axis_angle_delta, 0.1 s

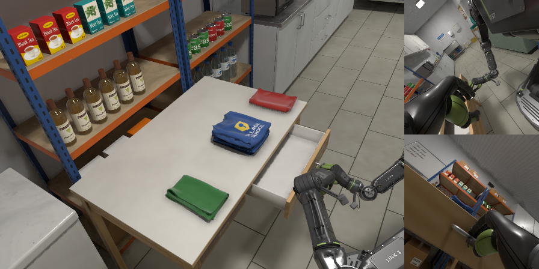R 439 -152 732, 91 -2 -41, 41 1 91, 2, tips 14 38 123, 17 54 125, 3 55 125, -12 57 121, -28 50 109. L 347 130 959, -1 -21 -98, 10 97 -21, 31, tips 15 -24 124, 21 -70 125, 4 -69 126, -12 -70 122, -28 -72 109. Base. Camera 223 923 1872, 49 -60 -64, -82 -56 -10

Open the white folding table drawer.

right position: -1.7 0.1 0.1; rotation: 1.00 -0.05 0.06 0.3; gripper: 0.0; thumb: 0.5 3.1 -1.6; index: 0.2 -2.0 -0.9; middle: 0.2 -1.1 -0.6; ring: 0.1 -0.3 -0.1; little: 0.0 0.0 0.0
left position: 0.0 0.0 0.0; gripper: 3.1; thumb: 0.0 0.0 0.1; index: 0.0 -0.1 0.0; middle: 0.0 0.0 0.0; ring: 0.0 0.0 0.0; little: 0.0 0.0 0.0
